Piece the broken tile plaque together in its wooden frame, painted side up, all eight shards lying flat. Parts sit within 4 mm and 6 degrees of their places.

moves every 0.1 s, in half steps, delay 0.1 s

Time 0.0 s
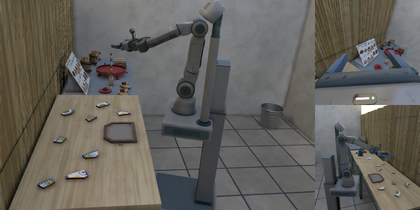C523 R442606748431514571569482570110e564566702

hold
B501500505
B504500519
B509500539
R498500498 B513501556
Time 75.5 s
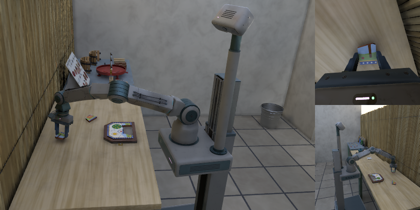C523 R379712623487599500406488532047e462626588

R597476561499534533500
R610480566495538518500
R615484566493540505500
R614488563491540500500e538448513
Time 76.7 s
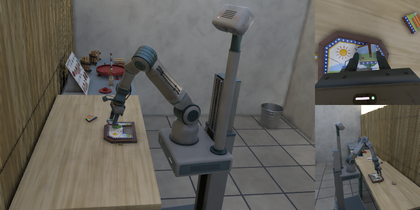C523 R447704657476596510464481591047e489588593

R586526524482530466500e448544509
R553528516486520475500e453542512
R525524508494510486500e468530510
hold
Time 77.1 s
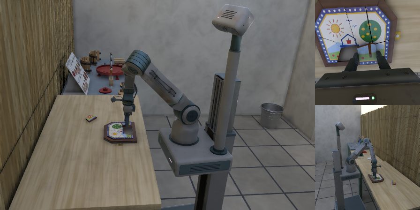C523 R465709662497600501483498599047e481594595

R503502499499500497500
hold
hold
R497502501
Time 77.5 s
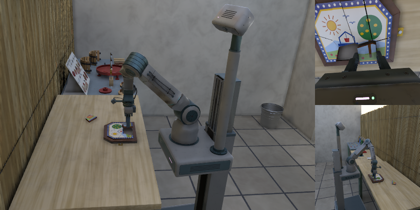C523 R466711662500600500485500599047e479596595

R497504501
R497508501
R497510501499500502500
R497510501
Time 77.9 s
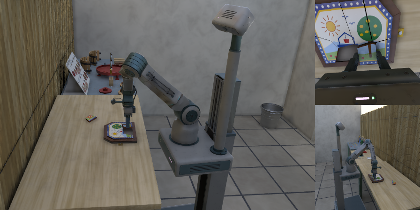C523 R466712662500600500485500599047e478597596

R497506501
R497504501502500501500
R497506501506500501500
R500508500511500501500
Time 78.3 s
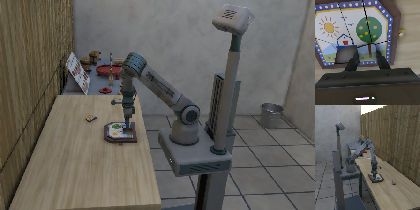C523 R465714662499600501485499599047e477597597

R500506500513500502500
R502502501511500501500
R502500501506500501500
R500502500
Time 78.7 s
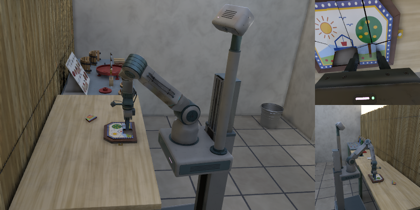C523 R465715662498600509485491598047e478598593

hold
R500500500500500500510
R500500500500500500507
hold
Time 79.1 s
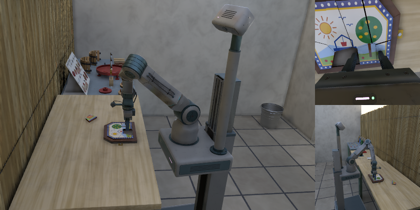C523 R465715662498600509485491598057e478598593

hold
hold
hold
R500484500
R494472504501498503515
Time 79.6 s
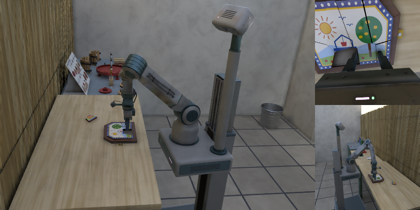C523 R465715662498600509485491598054e478598593

R467468517506484519500
R434474531510470532500
R408478547516460531500e515474553
R391482554519454521500e490502542
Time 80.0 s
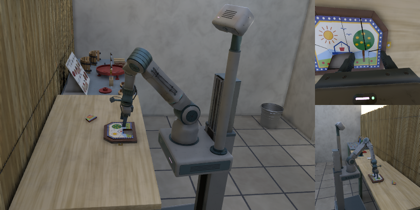C523 R456709667482598512473483595069e483591597

R382486554520450510500e470526532
R384490555519452503500e459538528
R385494553516452499500e452548527
R384496551513452496500
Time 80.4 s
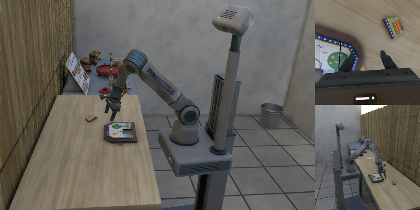C523 R432706678471594517444469577069e478595604

R387500550507454486500
R392502548500456473500
R413508538490464463500
R441510528484474460500
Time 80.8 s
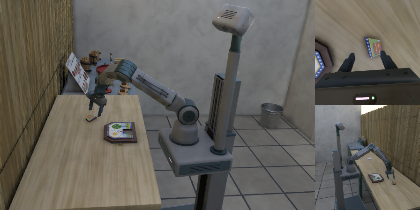C523 R409706688480597511418477553069e466610613

R467510517485486468500
R482510509489492478500
hold
hold
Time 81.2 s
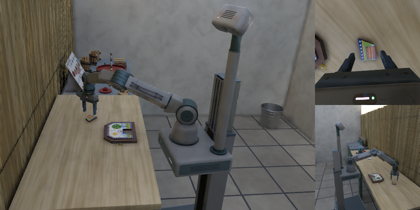C523 R403709692500600500411500545069e459627627

hold
hold
R498516499
R498530499
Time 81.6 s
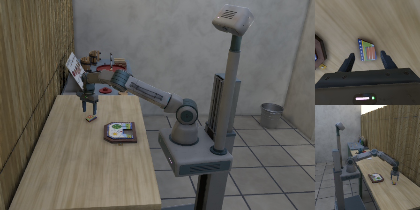C523 R402709692500600500411500545069e459628628

R498538499
R500534500500498500500
R503528499
R500520500
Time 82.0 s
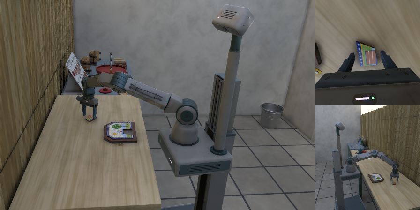C523 R402716691500600500410500545069e458631628

R500512500
R500504500500500500469
hold
hold
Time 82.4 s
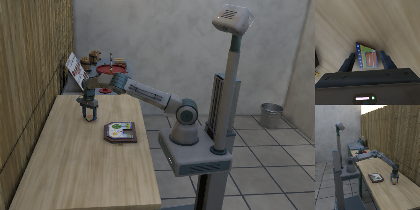C523 R402718691500600500410500544053e458632628

hold
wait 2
R500486500502500501500e500494491
R504470497504500506500e503478477
R515460483511496519500e517434446
